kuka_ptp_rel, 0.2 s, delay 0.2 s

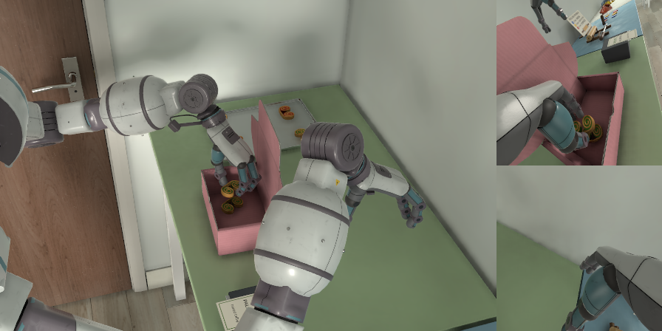R joints 70 14 -41 97 23 -101 43, 788 1 265, 0 0 -100, 100 -1 0, 119, tips 21 -14 152, 30 130 154, 6 130 155. L joints 19 50 0 115 69 -75 -25, 564 360 83, 0 0 -100, -70 71 0, 35, tips 22 -28 153, 30 -83 154, 5 -85 155. Torso joints 533. Base. Camera 361 -823 1154, 15 75 -64, 98 -19 1

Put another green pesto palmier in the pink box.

R: PTP_REL {A1 0.06, A2 -0.01, A3 0.01, A4 0.03, A5 0.00, A6 -0.05, A7 0.00}
L: PTP_REL {A1 -0.60, A2 -0.98, A3 0.00, A4 -0.80, A5 -0.75, A6 0.52, A7 -1.14}
L: GRIP(19.9)
